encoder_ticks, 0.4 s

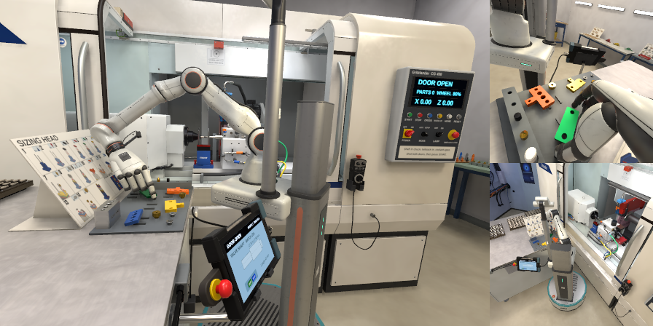R joints -36 44 82 -18 111 -162, 415 306 950, -10 -33 -94, -95 30 0, 68, tips 21 5 177, 21 128 178, 9 62 105, -14 57 94, -31 56 85. Torso joints 582. Base. Camera -393 911 1273, 49 -85 -20, -86 -51 4
1643,2552,2977,1846,3316,202,68,21,5,177,21,128,178,9,62,105,-14,57,94,-31,56,85,582,0,0,2048

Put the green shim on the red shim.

1643,2552,2978,1846,3316,201,42,21,19,177,21,112,178,9,62,105,-14,57,93,-30,56,84,582,0,0,2048
